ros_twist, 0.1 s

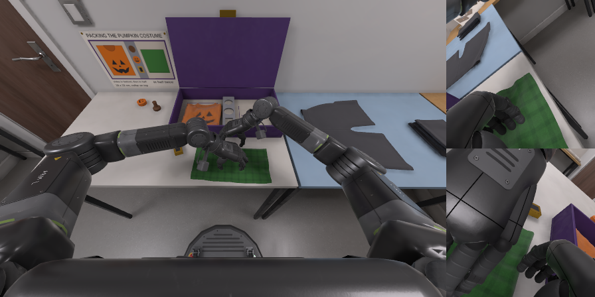R 487 -41 850, 0 0 -100, 7 100 0, 63, tips 15 8 124, 21 86 125, 4 85 125, -13 86 122, -27 88 109. L 372 -32 850, 0 -2 -100, -2 100 -2, 62, tips 15 -8 125, 21 -85 125, 4 -85 125, -13 -86 122, -28 -88 109. Base. Head 0 52. Camera 87 0 1374, 58 0 -81, 0 -100 0

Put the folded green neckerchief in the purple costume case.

right_twist: {linear: {x: 0.003, y: 0.006, z: -0.075}, angular: {x: 0.00, y: 0.00, z: 0.11}}
right_gripper: {position: 0.062}
right_thumb: {thumb_x: 0.000, thumb_y: 0.000, thumb_z: 0.000}
right_index: {index_x: 0.000, index_y: 0.000, index_z: 0.000}
right_middle: {middle_x: 0.000, middle_y: 0.000, middle_z: 0.000}
right_ring: {ring_x: 0.000, ring_y: 0.000, ring_z: 0.000}
right_little: {little_x: 0.000, little_y: 0.000, little_z: 0.000}
left_twist: {linear: {x: 0.001, y: -0.005, z: -0.075}, angular: {x: 0.02, y: 0.02, z: -0.02}}
left_gripper: {position: 0.062}
left_thumb: {thumb_x: 0.000, thumb_y: 0.000, thumb_z: 0.000}
left_index: {index_x: 0.000, index_y: 0.000, index_z: 0.000}
left_middle: {middle_x: 0.000, middle_y: 0.000, middle_z: 0.000}
left_ring: {ring_x: 0.000, ring_y: 0.000, ring_z: 0.000}
left_little: {little_x: 0.000, little_y: 0.000, little_z: 0.000}
cmd_vel: {linear: {x: 0.000, y: 0.000}, angular: {z: 0.00}}
head: {pan: 0.00, tilt: 0.00}
